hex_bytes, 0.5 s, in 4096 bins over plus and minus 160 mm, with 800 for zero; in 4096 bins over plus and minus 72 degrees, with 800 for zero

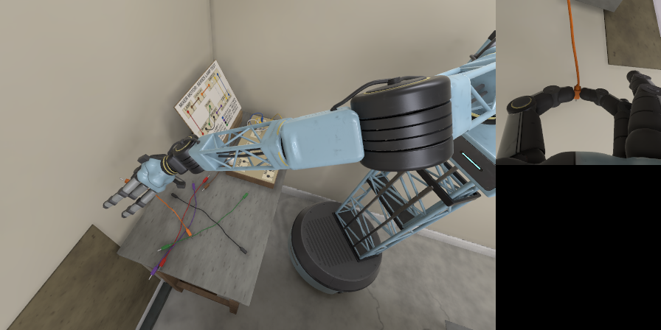R -342 633 398, -81 59 1, -6 -6 -100, 7, tips 0 -18 158, 30 94 177, 0 12 161, -30 94 176. Base. Camera 1732, 5 79 61, 100 -6 0

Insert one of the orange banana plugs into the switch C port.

49D8A352481882D813FFF8008008008007F3805800800800800800800800800800
